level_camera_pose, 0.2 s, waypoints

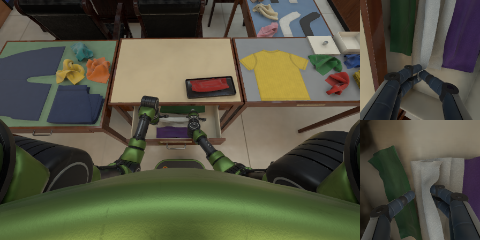R 83 965 397, 0 92 39, -10 39 -92, 20, tips 0 -19 144, 12 18 145, -12 18 146. L -152 887 364, -1 92 38, 0 38 -92, 0, tips 0 6 146, 12 -5 148, -12 -3 148. Base. Head 0 69. Camera 1638, 0 93 36, 100 0 0
R521741349500592539490539408020t500500500i500500500m500500500 L462722341499592538500538408000t500500500i500500500m500500500 B500500500 E500500

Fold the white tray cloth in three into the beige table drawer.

R525741349500592539490539408024t500498501i500502501m500502500 L462722341499592538500538408001t500485493i500512494m500512494
